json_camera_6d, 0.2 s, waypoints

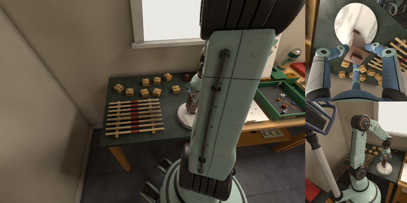R 222 -21 693, -1 62 79, -99 10 -9, 47, tips 0 -29 145, 29 16 146, -28 17 146. Base. Head -52 51. Camera 682, 0 -63 -78
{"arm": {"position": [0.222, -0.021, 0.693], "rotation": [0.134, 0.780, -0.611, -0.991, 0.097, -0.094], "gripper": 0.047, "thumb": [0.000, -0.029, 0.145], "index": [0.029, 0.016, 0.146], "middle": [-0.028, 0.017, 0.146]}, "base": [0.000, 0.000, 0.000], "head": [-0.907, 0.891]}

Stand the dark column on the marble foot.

{"arm": {"position": [0.235, -0.004, 0.686], "rotation": [0.121, 0.781, -0.613, -0.993, 0.093, -0.078], "gripper": 0.033, "thumb": [0.000, -0.027, 0.145], "index": [0.016, 0.013, 0.142], "middle": [-0.016, 0.014, 0.143]}, "base": [0.000, 0.000, 0.000], "head": [-0.906, 0.891]}
